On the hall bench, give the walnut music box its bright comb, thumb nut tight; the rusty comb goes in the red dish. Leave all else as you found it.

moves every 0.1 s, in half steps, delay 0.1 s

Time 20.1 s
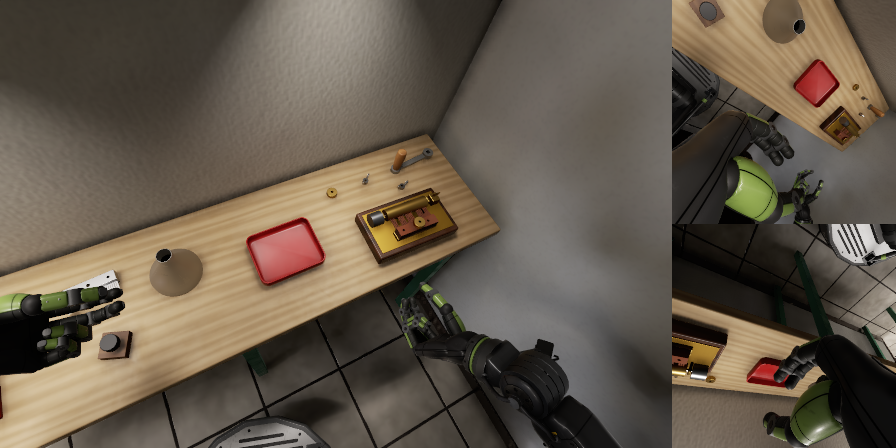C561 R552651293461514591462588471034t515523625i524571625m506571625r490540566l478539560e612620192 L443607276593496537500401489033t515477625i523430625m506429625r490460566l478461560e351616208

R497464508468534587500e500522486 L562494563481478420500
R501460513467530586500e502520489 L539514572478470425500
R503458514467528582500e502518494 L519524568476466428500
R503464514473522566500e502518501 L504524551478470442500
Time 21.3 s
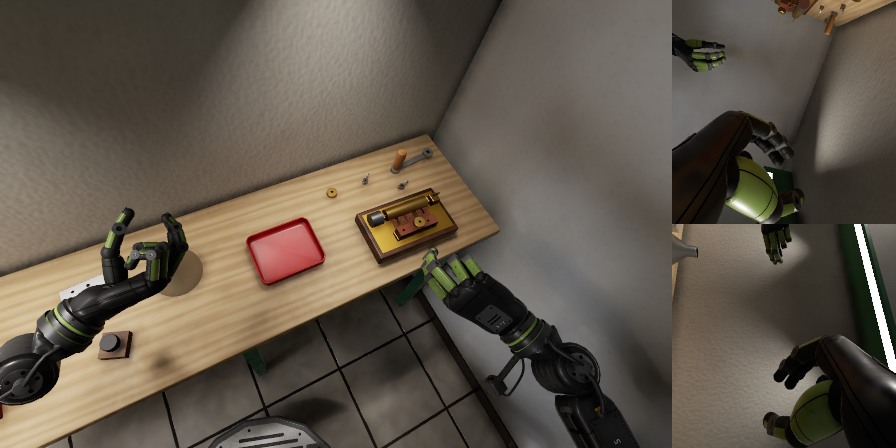C561 R558631304477535591416446499034t515523625i524571625m506571625r490540566l478539560e613630191 L442614306501458591403476490033t515477625i523430625m506429625r490460566l478461560e357609219

R534464547458516588500 L447530522452472420500e502512511
R533470551458514588500 L451526516454474421500
R531476554456514588500 L457524510455476420500
R531482559452512586500 L462520506459478417500
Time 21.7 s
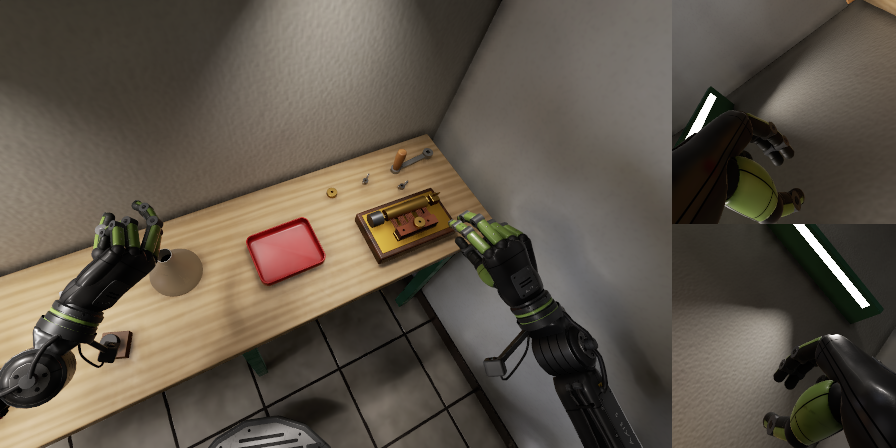C561 R565625314460542581469410531034t515523625i524571625m506571625r490540566l478539560e613633197 L430623311469502595409527470033t515477625i523430625m506429625r490460566l478461560e358612221

R526492563453512582500 L471516500461480418500e498502499
R519498558457510572500 L478512497465482426500
R510500543466506552500e497512537 L489504495476488446500e500498500
R504502529475506534500e497514527 L493502493486492464500e501500498
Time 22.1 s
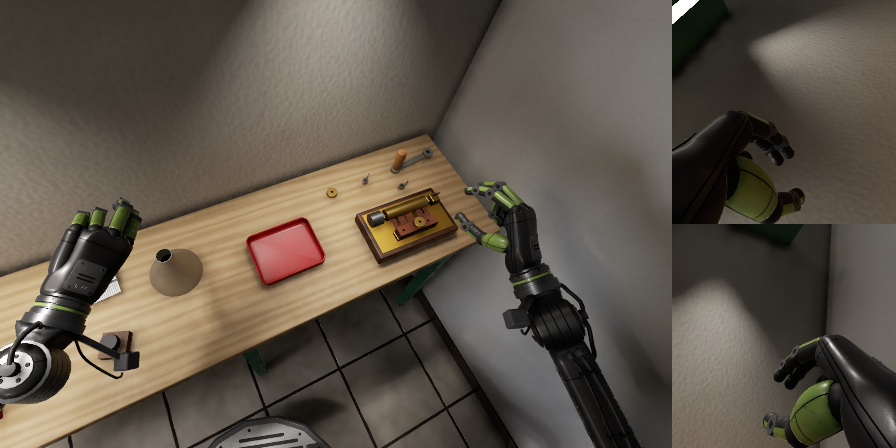C561 R570625327442540571522424561034t515523625i524571625m506571625r490540566l478539560e613634207 L425628311471546584441560446033t515477625i523430625m506429625r490460566l478461560e357613221

R502500523479506527500e494506523 L496500492488492471500
R500502522479504527500e496496521 L494500494487494472500
R501502524481504528500 L496500495489494473500
R493512536470506538500 L496500492486492467500
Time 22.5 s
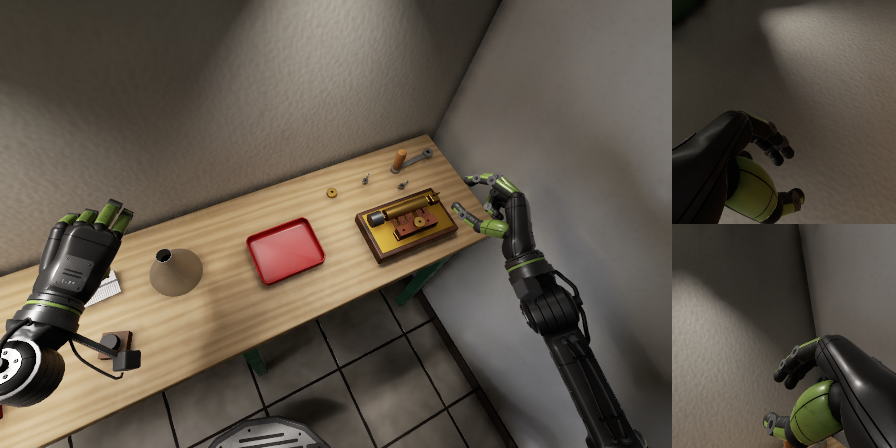C561 R570626332435537566540442571034t515523625i524571625m506571625r490540566l478539560e612635212 L425629310479560577459566438033t515477625i523430625m506429625r490460566l478461560e357613220

R478524555452510554500 L498500489482490455500
R461538565435514565500 L498498489482488452500
R442548565425516563500 L498498489483488457500
R421554551418518554500 L499498490487492469500
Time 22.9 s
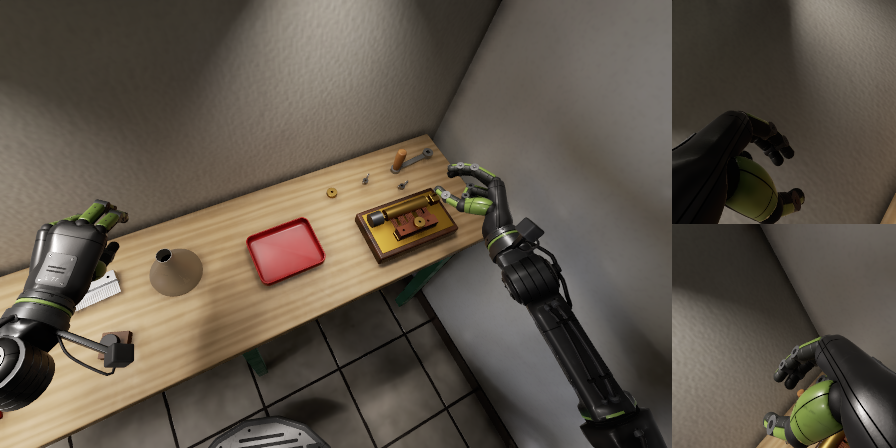C561 R564633344426533559560495580034t515523625i524571625m506571625r490540566l478539560e610628223 L426630307495573568486567427033t515477625i523430625m506429625r490460566l478461560e356614220

R398558533413522543500e442434598
R382560511411526529500e425424599
R370560486407528513500
R366552456408530494500
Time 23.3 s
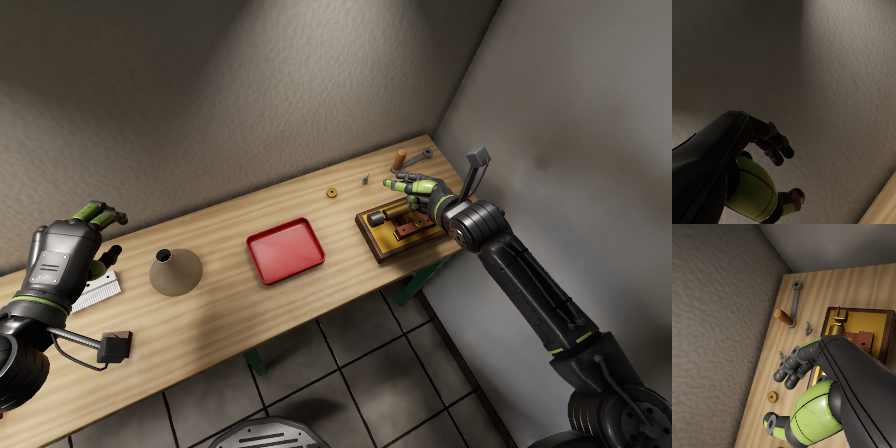C561 R541647350424546547565558549034t515523625i524571625m506571625r490540566l478539560e598613244 L426630306500576565494565424033t515477625i523430625m506429625r490460566l478461560e356614220

R369540427411532475500e364428589
R381524404420534458500e345428574
R396504390430534443500e334438555
R412488386444530436500e334450536
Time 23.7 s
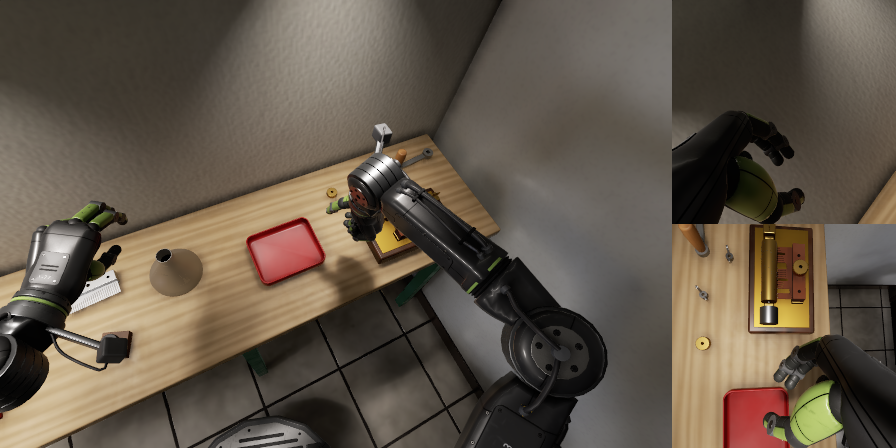C561 R516656333448583523583555491034t515523625i524571625m506571625r490540566l478539560e570598262 L426630306500576565494565424033t515477625i523430625m506429625r490460566l478461560e356614220

R432476397461524440500e352460517 L499496497
R451472415472520448500e380476504
R465472433483516457500e405488499
R479480455488510471500
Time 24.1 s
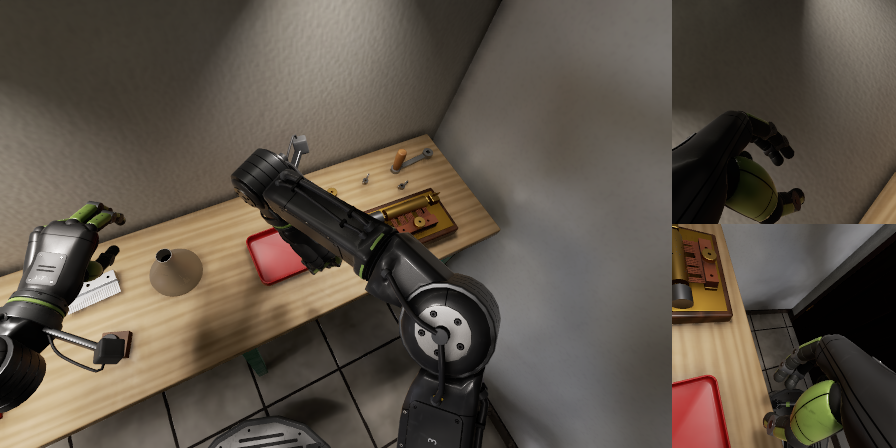C561 R503652311490599503593510465034t515523625i524571625m506571625r490540566l478539560e538589267 L425630306500576565494565424033t515477625i523430625m506429625r490460566l478461560e356614220

R493490478
R502498494499500497500
hold
R503498499
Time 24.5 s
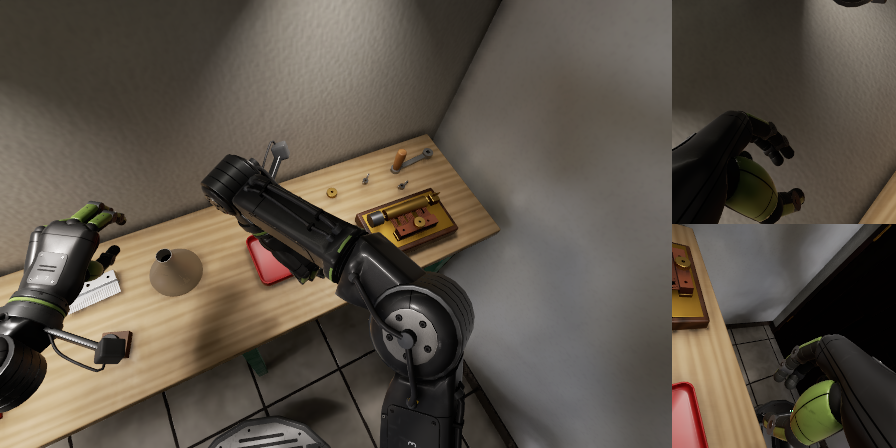C561 R501650307500600500593500462034t515523625i524571625m506571625r490540566l478539560e531588266 L425630306500576565494565424033t515477625i523430625m506429625r490460566l478461560e356614220

hold
hold
R504498498 L505496496
hold
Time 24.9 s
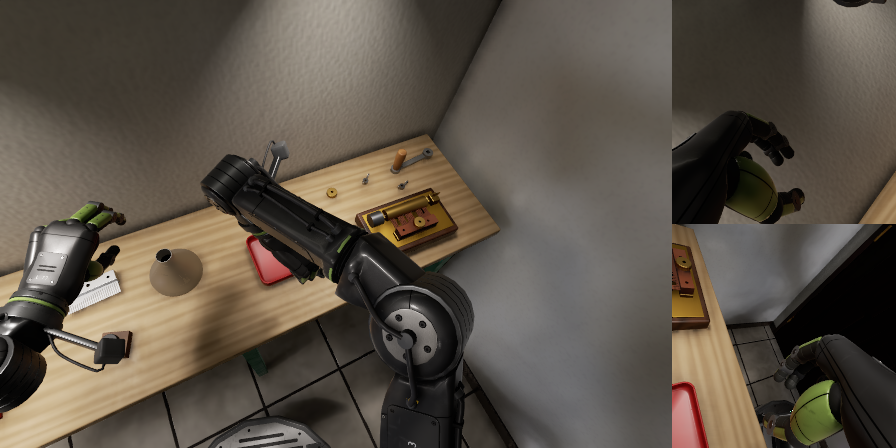C561 R501650307500600500593500462034t515523625i524571625m506571625r490540566l478539560e530588266 L425630306500576565494565424033t515477625i523430625m506429625r490460566l478461560e356614220

hold
hold
hold
B501498499
B504490499
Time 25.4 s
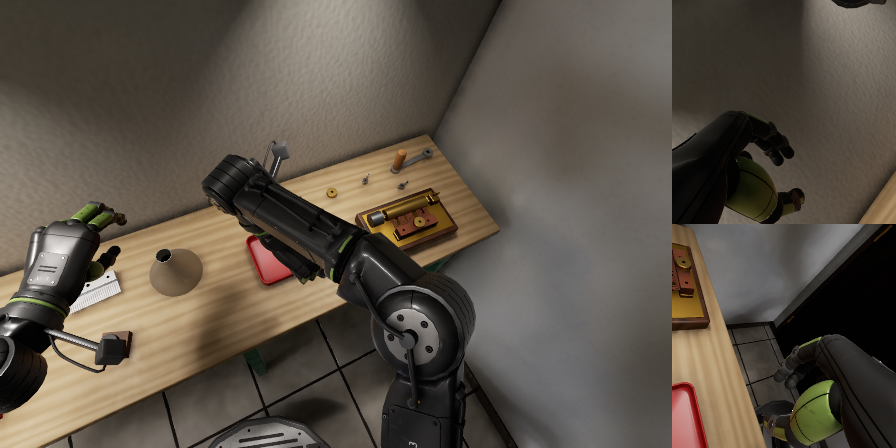C561 R501650307500600500593500462034t515523625i524571625m506571625r490540566l478539560e531588266 L426630306500576565494565424033t515477625i523430625m506429625r490460566l478461560e356614220

R506498499 B509479500
R511500502499500502500 B514468500
B518459499
B522452499
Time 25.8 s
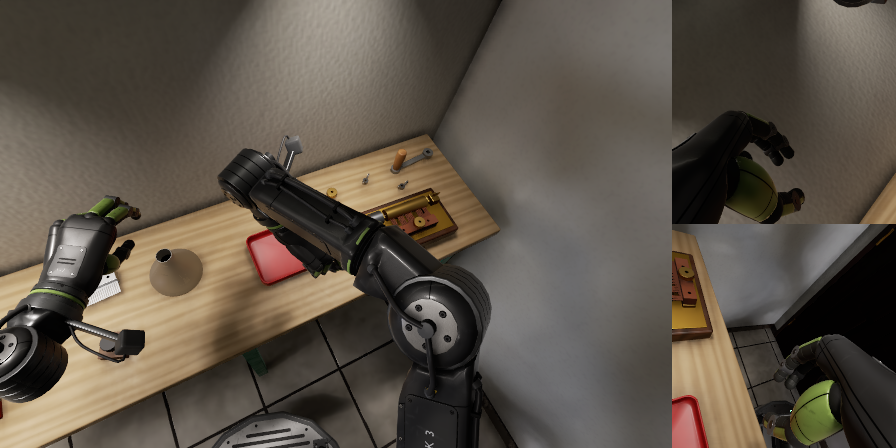C561 R509649311500600500593500462034t515523625i524571625m506571625r490540566l478539560e539588271 L433629310501576565494565424033t515477625i523430625m506429625r490460566l478461560e364614225

B524447499
B526442499
B526441499
B526441499
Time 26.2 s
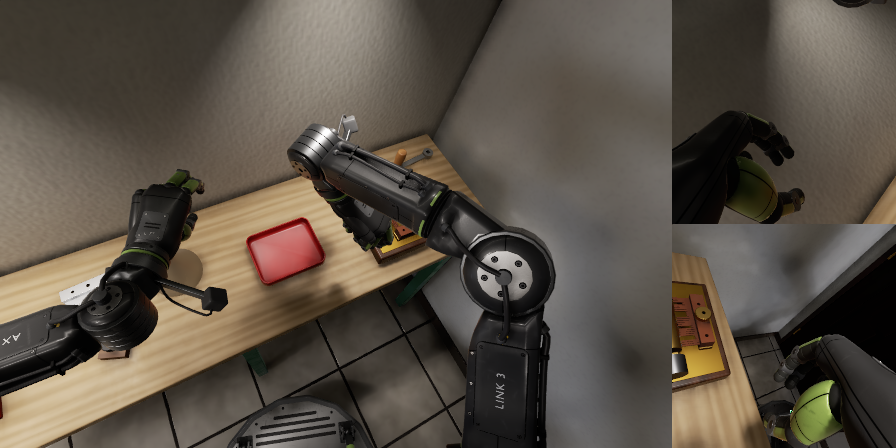C561 R531650325500600500593500462034t515523625i524571625m506571625r490540566l478539560e560588284 L455630324501576565493565424033t515477625i523430625m506429625r490460566l478461560e385614239

B525443499
B523447499
B520454499
B517463499
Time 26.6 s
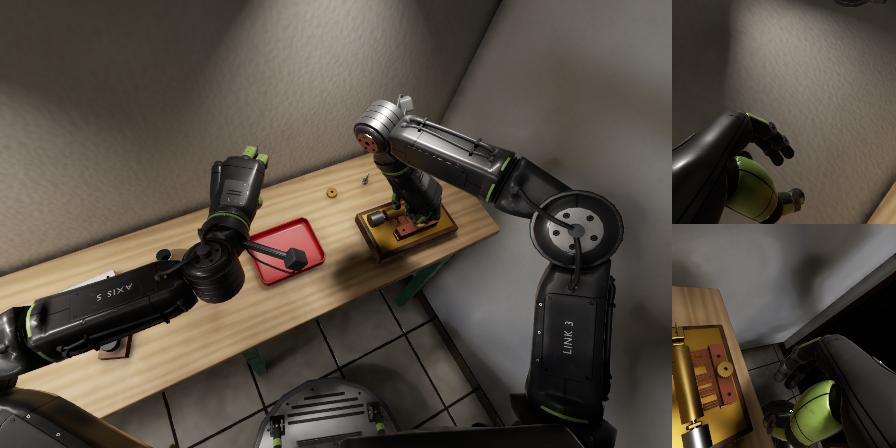C561 R555650340500600500592500462034t515523625i524571625m506571625r490540566l478539560e584588298 L479630339501576565493565424033t515477625i523430625m506429625r490460566l478461560e409614253

B513472500
B508482500
L493498496 B503492500
hold
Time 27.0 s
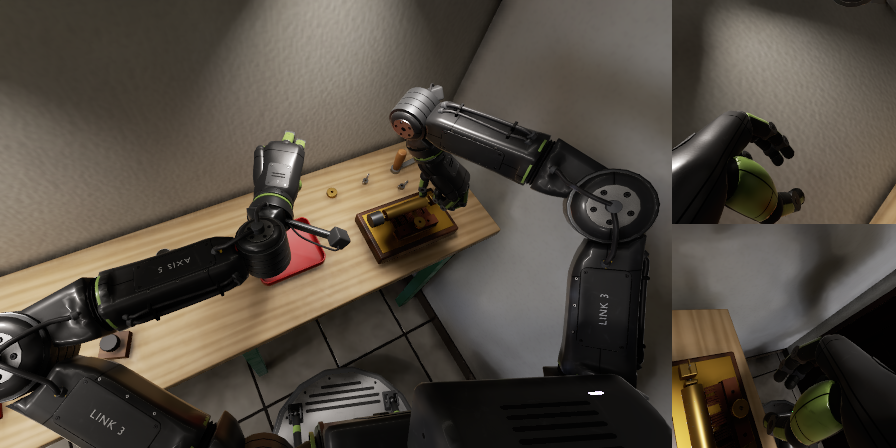C561 R568650347499600500592500462034t515523625i524571625m506571625r490540566l478539560e596588305 L492630347501576565493564424033t515477625i523430625m506429625r490460566l478461560e421614260

hold
hold
hold
hold
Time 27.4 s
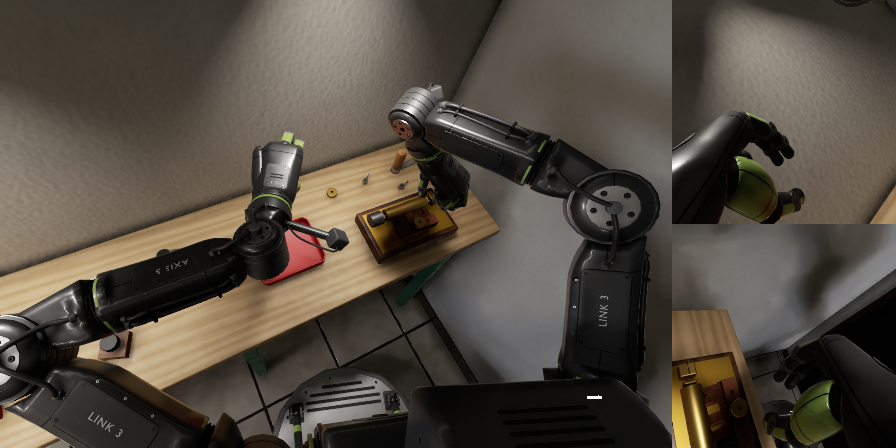C561 R567649346500600500592500462034t515523625i524571625m506571625r490540566l478539560e596588305 L491629346501576565493565424033t515477625i523430625m506429625r490460566l478461560e421614261

hold
hold
hold
hold
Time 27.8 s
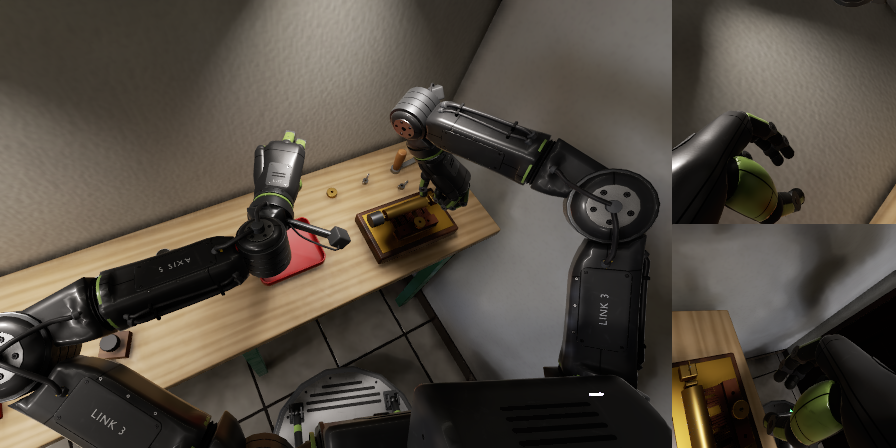C561 R567650347500600500592500462034t515523625i524571625m506571625r490540566l478539560e596588306 L491630346501576565493565424033t515477625i523430625m506429625r490460566l478461560e421614261

hold
R503508499e499510502 L503506499e500510500
R503524499e499526502 L503522499e500524500
R502538497e499540502 L502538497e500538500
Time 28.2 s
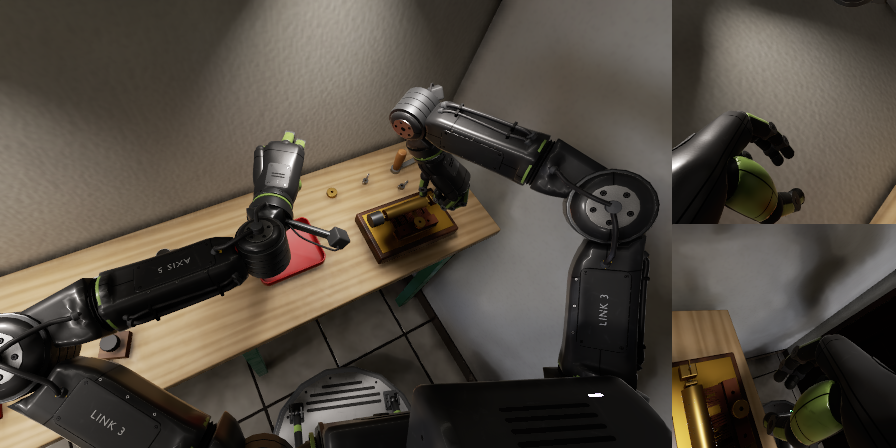C561 R567650347500600500592500462034t515523625i524571625m506571625r490540566l478539560e596589306 L491630346501576565493565424033t515477625i523430625m506429625r490460566l478461560e421615261

R502546497e499546502 L502546497e499546502
R501548498e501546503 L501548498e499548502
R503542499e499542502 L503542499e501542503
R503530499e498538499 L503530499e502536501
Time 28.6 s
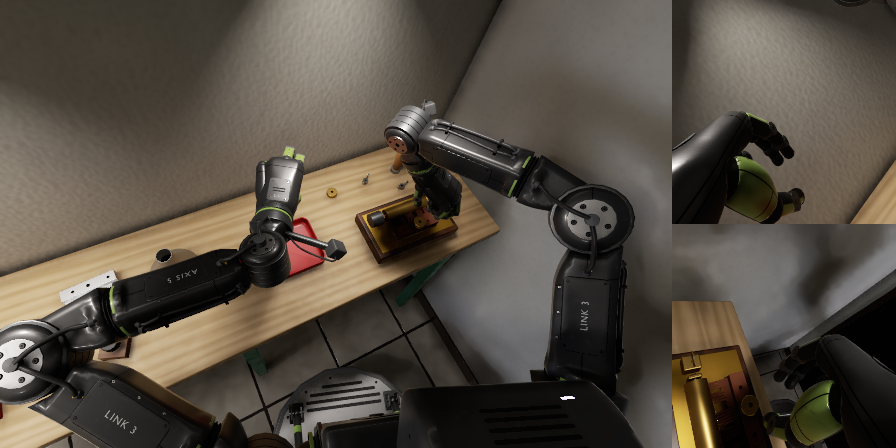C561 R567661347500600500592500462034t515523625i524571625m506571625r490540566l478539560e596598306 L491640346501576565493565424033t515477625i523430625m506429625r490460566l478461560e421624261

R502516497e498528496 L504514498e503524499
R502502497e499512497
hold
hold
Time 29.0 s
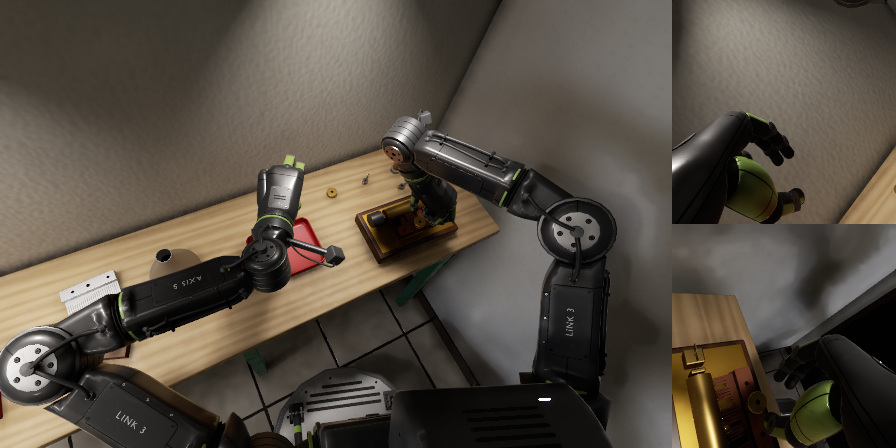C561 R567665347500600500592500462034t515523625i524571625m506571625r490540566l478539560e596604305 L491645346501576565493565424033t515477625i523430625m506429625r490460566l478461560e421629261

hold
R504514501500470500500 L501500498
R504528501500440500500
R504538501501442498500
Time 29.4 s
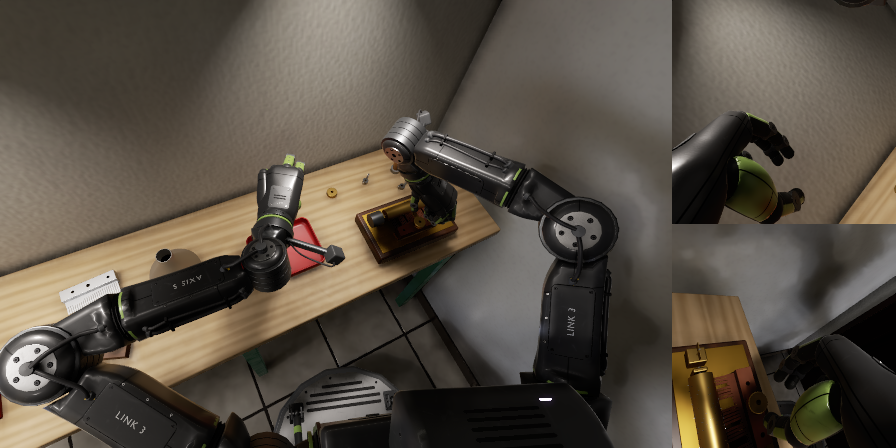C561 R567666347500600500595500470034t515523625i524571625m506571625r490540566l478539560e597603305 L491645346501576565493565424033t515477625i523430625m506429625r490460566l478461560e421629261

R504544501501458498500
R504542501500478500500
R503534499e501506506
R501518498
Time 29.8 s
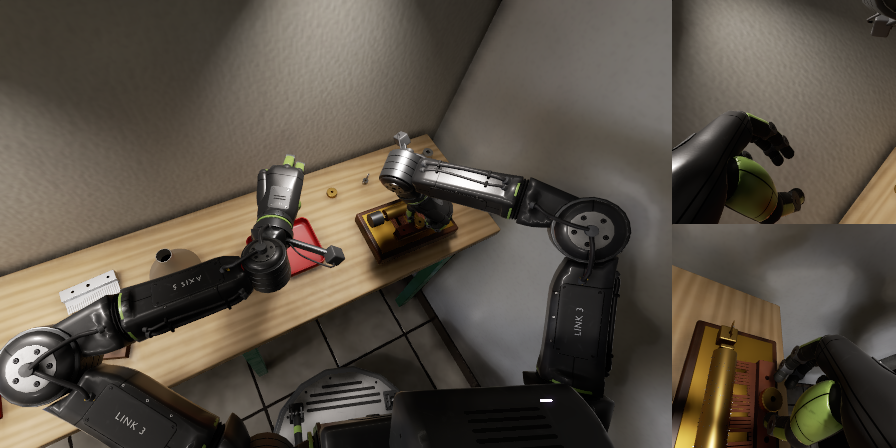C561 R568675347500600500600500502034t515523625i524571625m506571625r490540566l478539560e601604306 L491645346501576565493565424033t515477625i523430625m506429625r490460566l478461560e421629261

hold
hold
hold
R503496499502496501500t500506500i500495500m500495500
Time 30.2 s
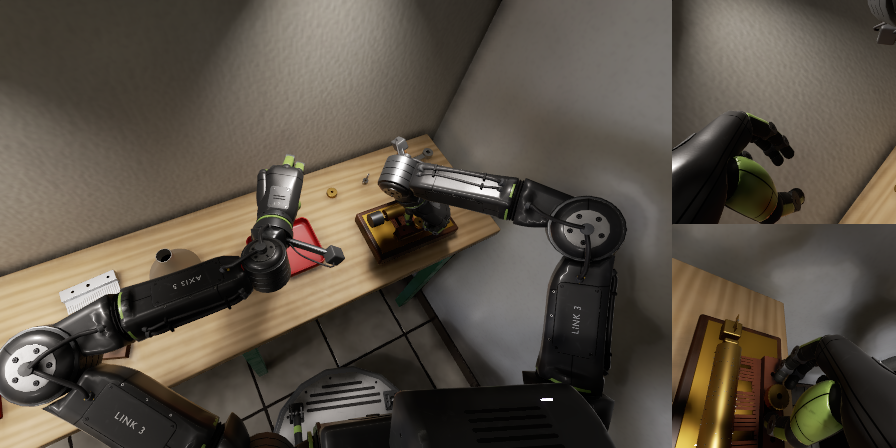C561 R568678347500600500600500502034t515523625i524571625m506571625r490540566l478539560e601605307 L491645346501576565493565424033t515477625i523430625m506429625r490460566l478461560e421629261

R503496499502492501500
R502496497500492500500t500506500i500495500m500495500
R502498497500494500500t500501500i500495500m500495500
R503498499500494500500i500495500m500495500
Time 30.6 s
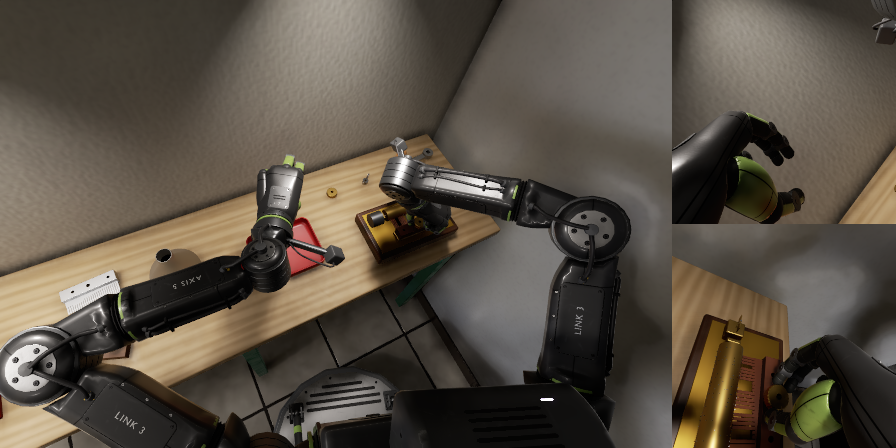C561 R568677347500600500600500507024t515527625i524566626m506566625r490540566l478539560e601604306 L491645346501576565493565424033t515477625i523430625m506429625r490460566l478461560e421629261

R503498499500492500500i500499500m500495500
R501498498500482500500t500508498i499497499m500498499
R501498498500472500500t501520494i499492497m500494497r500500497l501501498
R501498498500468500500t501523493i499489497m500492496
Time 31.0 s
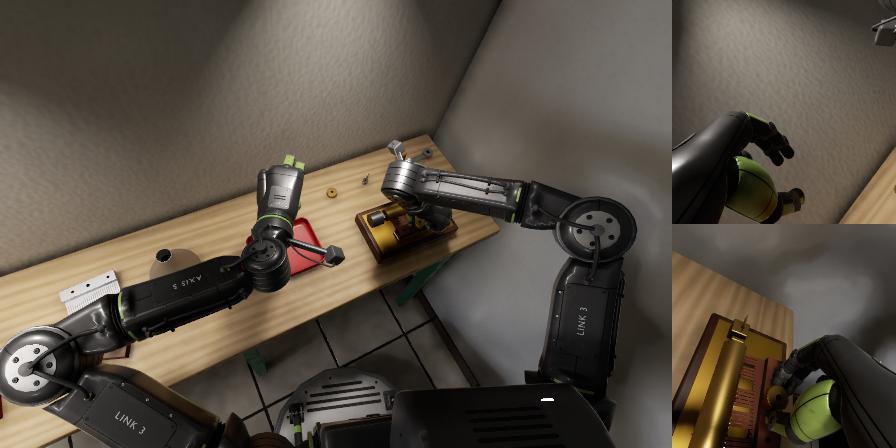C561 R568677347500600500598500518022t516527625i524565626m506563626r490540566l478539560e603603306 L491645346501576565493565424033t515477625i523430625m506429625r490460566l478461560e421629261

R501498498500466500500r500500497l501500497
R503498499500466500500r500500497l501500497
R503498499500470500500i498488496
R501498498502482501500r500500497l500500498
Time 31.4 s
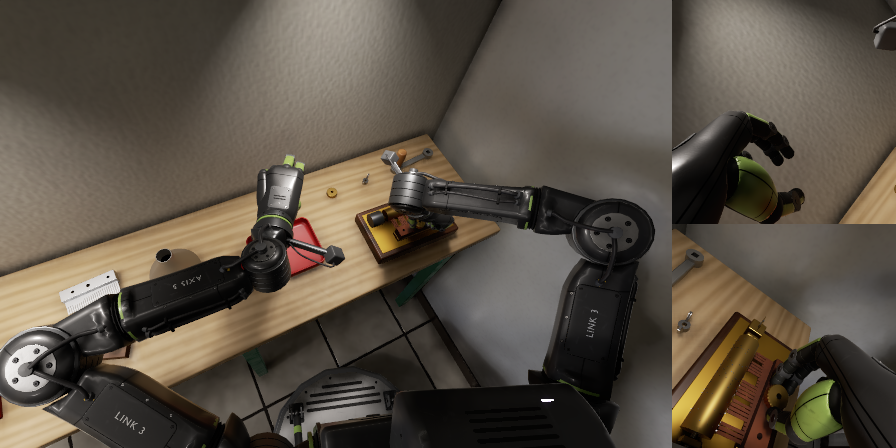C561 R568678347500600500591500542020t515529624i525564626m506563625r490540562l479539556e607602304 L491645346501576565493565424033t515477625i523430625m506429625r490460566l478461560e421629261

Rr500500497l500500498
R501498498500498500500
Rt503521493r500501497l500501498
hold
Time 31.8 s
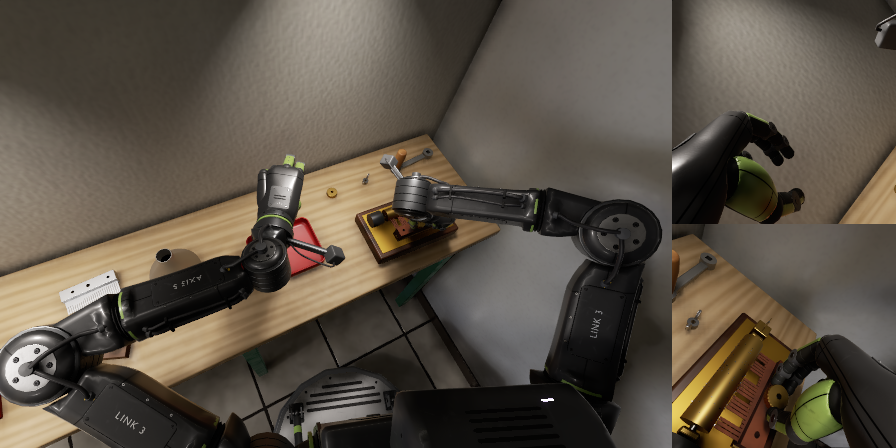C561 R568678347500600500588500547020t515529624i525564626m506563625r491540559l479540554e609602304 L491645346501576565493565424033t515477625i523430625m506429625r490460566l478461560e421629261

R501498498500498500500t503520494i498490497l500501498
R501496498500478500500t502517495m500493497r499501499e511492491
R501496498500454500500t502516495i498491497l500501499
R502496497503424499500t502515496m500494498r499501499l500501499
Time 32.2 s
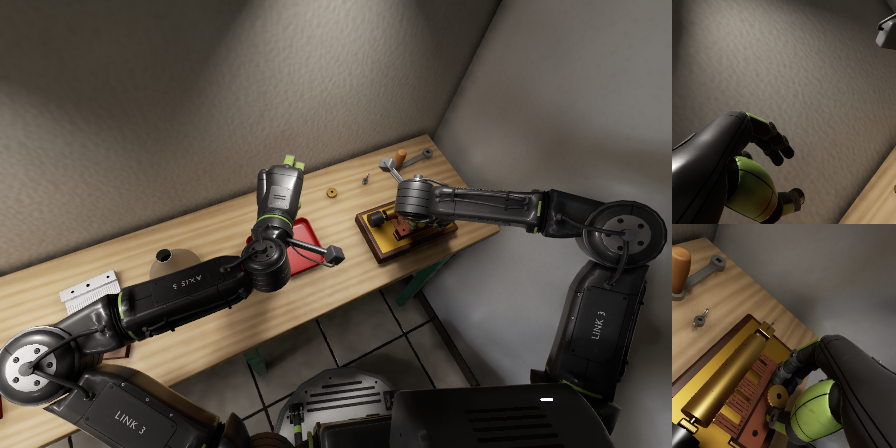C561 R568678347500600500582500557020t515529624i524564626m506563625r490542557l479541552e610601303 L491645346501576565493565424033t515477625i523430625m506429625r490460566l478461560e421629261

R502494497504400498500t502514496r500501499e587502474
R501494498504390498500i498491498
R502494501503388499500t501515496i498490497m500493497r500501500e610530468
R502492501503394499500t501517495i498489497
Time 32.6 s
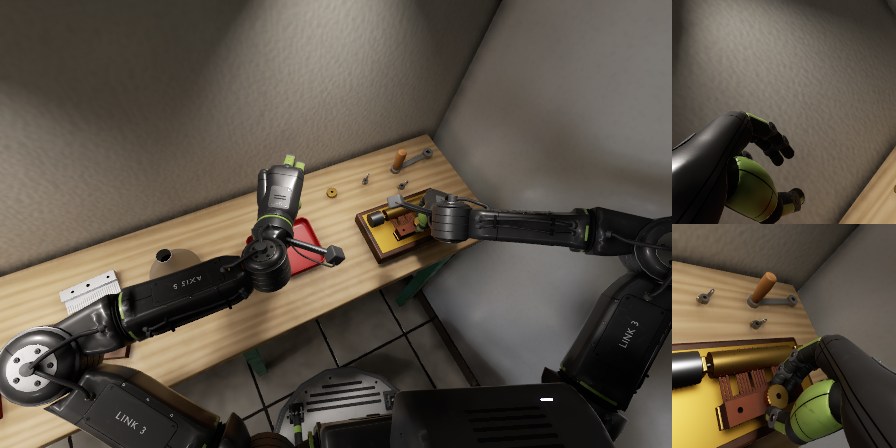C561 R568678347501600502523498597020t516529624i524565626m506563626r490542556l478542551e627602298 L492645346501576565493565424033t515477625i523430625m506429625r490460566l478461560e421629261

R502492501503402499500t501518494m500492496
R500492500500412500500e566542477
R498492499502418501500t501518495e547536483
R497492498502422501500t501517495e538552497
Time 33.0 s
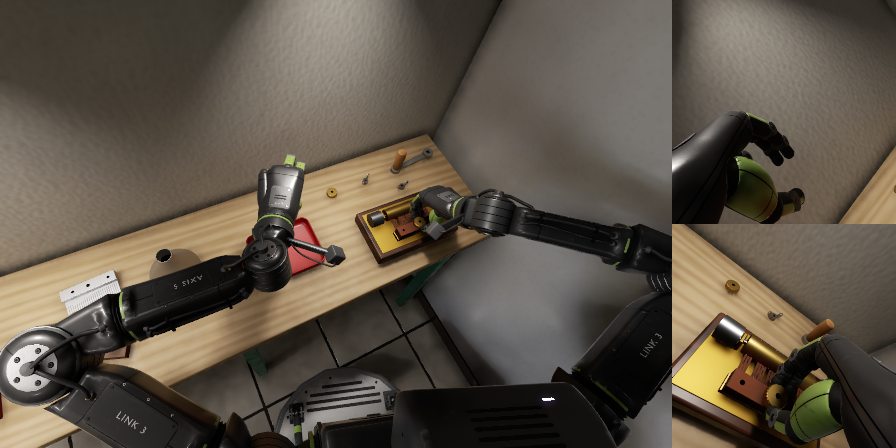C561 R568678348499600501454499589020t516529624i524565626m506563625r490543556l478542551e646612293 L492645346501576565493565424033t515477625i523430625m506429625r490460566l478461560e421629261

R497492498502424501500e531574511
R496492495502424501500e523588520
R494492494503422502500e506586528
R496492492502412501500e487588537
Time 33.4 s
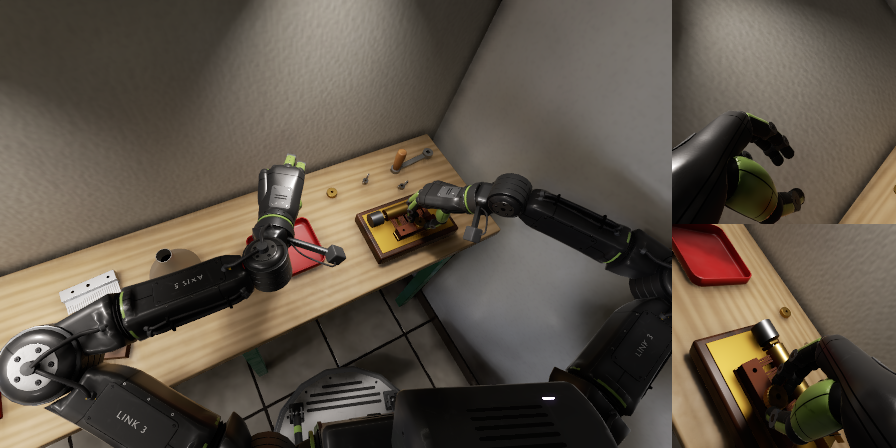C561 R568678348498600501413498549020t515529624i524565626m506563625r490543556l478542551e653626294 L492645347501576565493565424033t515477625i523430625m506429625r490460566l478461560e421629261

R496492492503404499500e463572548
R497494493502396497500e440536554
R499496494502388494500
R500496493502410494500
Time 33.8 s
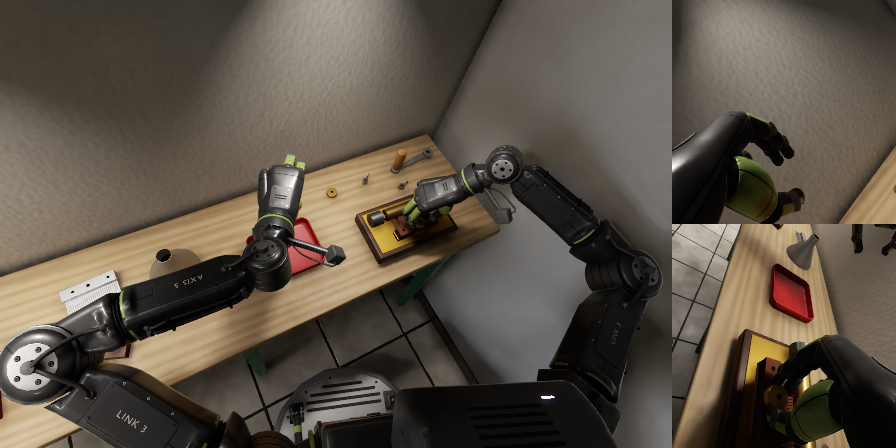C561 R568678348498600500402498479020t515529624i524565626m506564625r490543556l478542551e646640303 L492645346501576565493565424033t515477625i523430625m506429625r490460566l478461560e421629261

R500496493501456496500
hold
Rt504518495
hold
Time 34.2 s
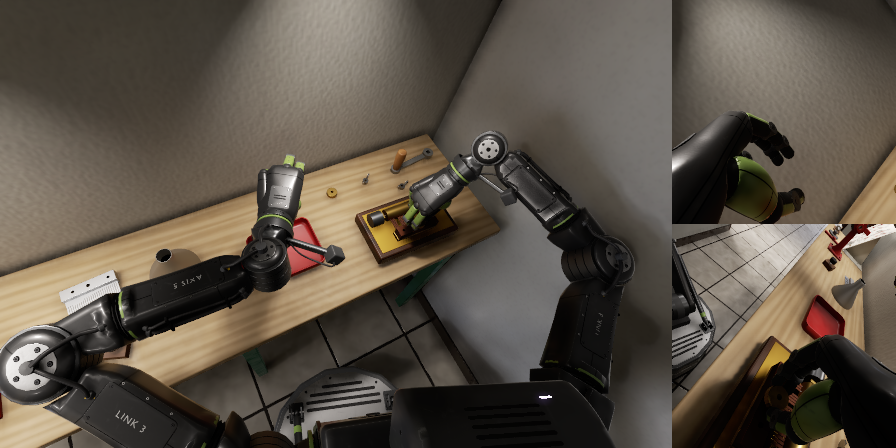C561 R568677348499600500413499451020t514529624i523564626m506564625r490543556l478542551e637641309 L492645346501576565493565424033t515477625i523430625m506429625r490460566l478461560e421629261

R501498496501502498500t502509498i499495499m500496499
R501498498500510500500t499500500i500501500m500499500
R501498498500534500500t500498500i500502500m500502500
R499496497499572502500t500496500i500504500m500504500e555490464
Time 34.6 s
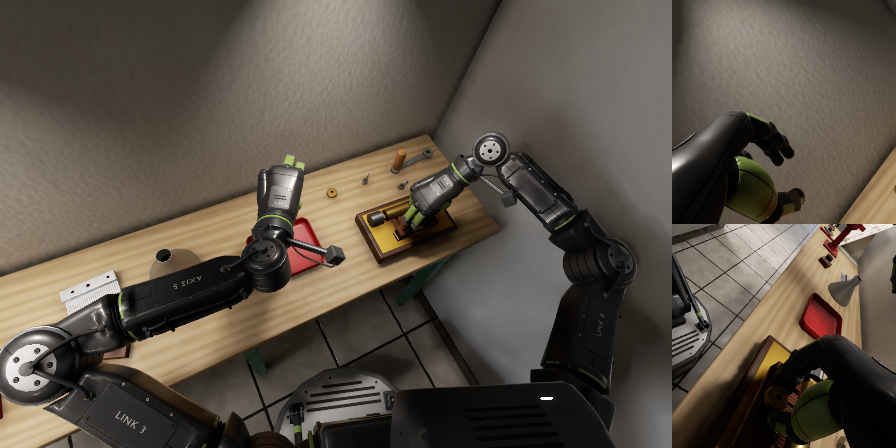C561 R568677348499600500410499457023t514527625i524565626m506564626r490543556l478542551e637642309 L492645346501576565493565424033t515477625i523430625m506429625r490460566l478461560e421629261

R499494497498596503500t501496500i500504500m500504500
R501494498498602503500m500503500
R501494498501596503500t501499500i500502500m500502500r500498503l500499503e547464455
R500494500501590503500t501501500r500497504
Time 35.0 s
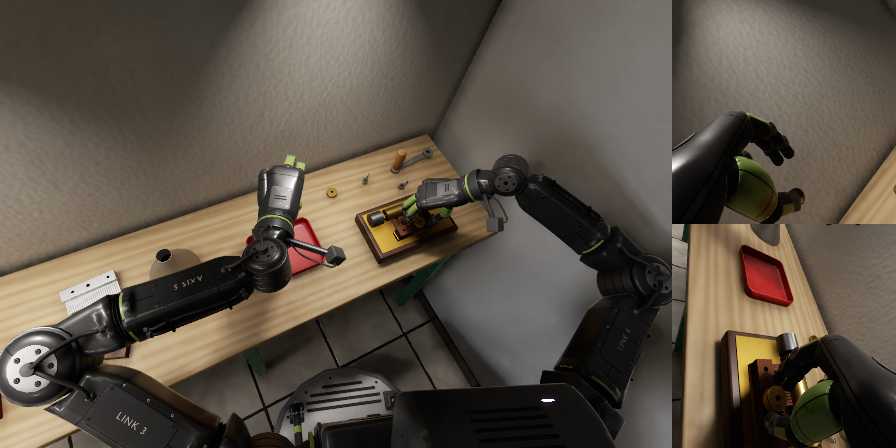C561 R568677348498600500403498524031t514523625i524569626m507568625r490543556l478542551e650639300 L492645346501576565493565424033t515477625i523430625m506429625r490460566l478461560e421629261

R500496500499586502500r500498506l501498506
R501498498499584502500l500499503
R501496498500584500500l500500503e487462501
R501496498500588500500r500500502l500500502e471452512
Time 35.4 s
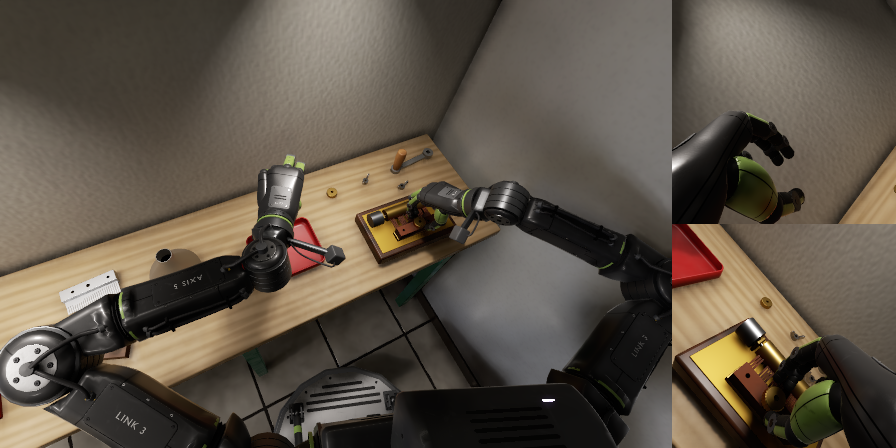C561 R568677348498600502437497578030t515524625i524570626m507569625r490540562l478540556e653631295 L492645346501576565493565424033t515477625i523430625m506429625r490460566l478461560e421629261

R499498497499594502500r500500502
R499498494499600502500r500500502
R499500494497604501500i500499500r500500502l501500501e416460543
R498500496497606501500
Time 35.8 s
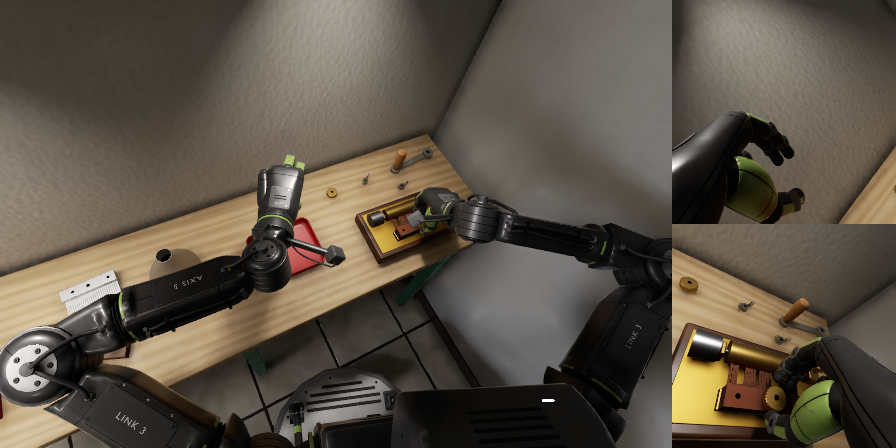C561 R568676348499600502503498600030t515524625i524570626m507569625r490540565l478540558e644623300 L492645346501576565493565424033t515477625i523430625m506429625r490460566l478461560e421629261

R498502496497608501500e399472541
R499504494496608499500l500499501e398470531
R501502496496606499500e396456515
R501502496497606501500e400454503
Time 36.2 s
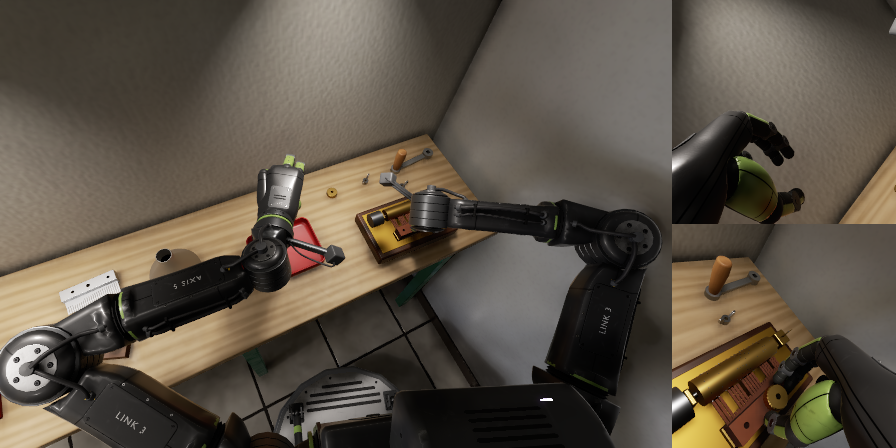C561 R568677347501600501574499567030t515524625i524569626m507569625r490540566l479539559e623615308 L491645346501576565493565424033t515477625i523430625m506429625r490460566l478461560e421629261

R501502498499606502500e411468501
R502500501501588503500e434486502
R502498501501546503500
R504500498499514502500
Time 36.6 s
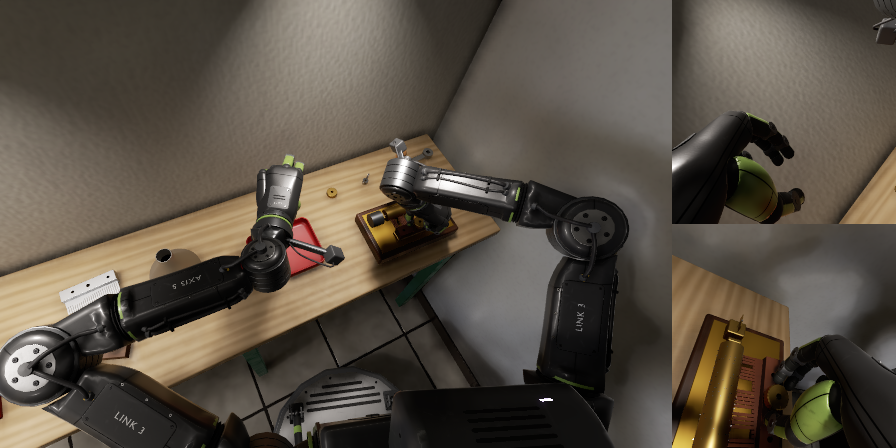C561 R568677347500600501600500505030t515524625i524569626m507569625r490540566l479539560e605608309 L491645346501576565493565424033t515477625i523430625m506429625r490460566l478461560e421629261

hold
R501498498
R500498500500498500500t500506500i500493500m500495500
R501498498500494500500
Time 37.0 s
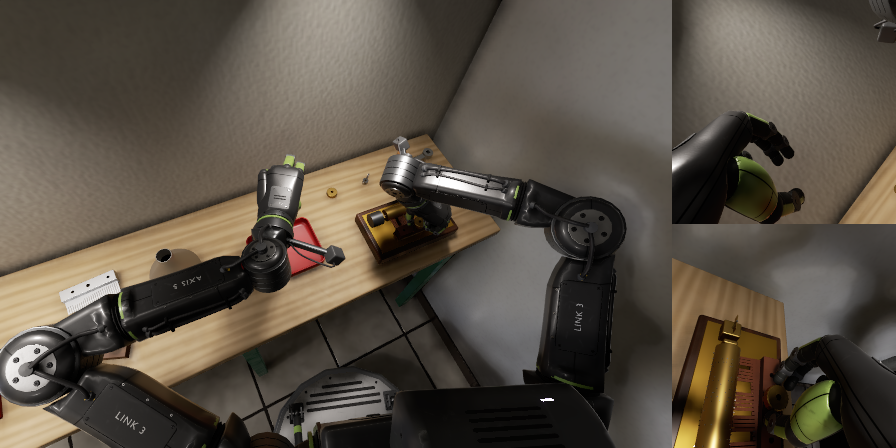C561 R568678347500600500600500502030t515524625i524569626m507569625r490540566l479539560e604609309 L491645346501576565493565424033t515477625i523430625m506429625r490460566l478461560e421629261

R501498498500492500500t500506500i500493500m500494500
R503498499500492500500t500500499i500498499m500494500
R503498499500490500500t500503499i500496499m500499500
R501498498500484500500t500509498i499494498m500498499l500500499
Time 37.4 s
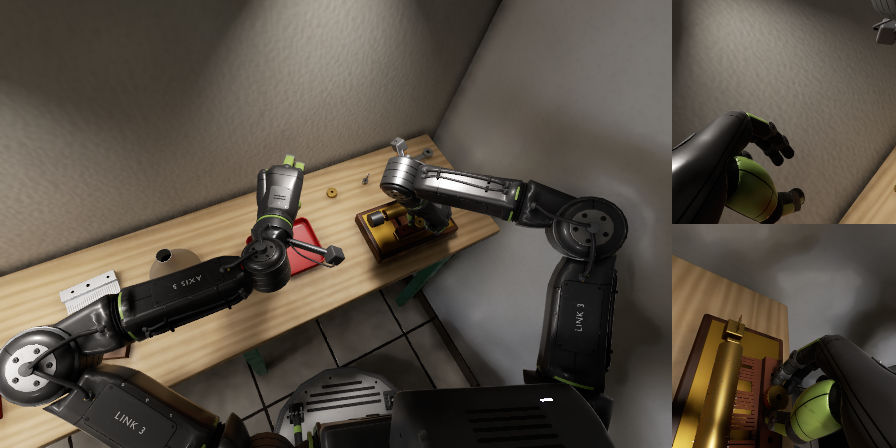C561 R568678347500600500600500508023t515526625i524564626m507563626r490540566l479539560e604608309 L491645346501576565493565424033t515477625i523430625m506429625r490460566l478461560e421629261

R499498497501466498500t501515497i499492498m500497498r500500497l501500497
R499496497501428498500m500496498e537480484
R501496496501398498500i499491498r500500497l501501497
R502496497503386499500m499494498r500500497l501501497
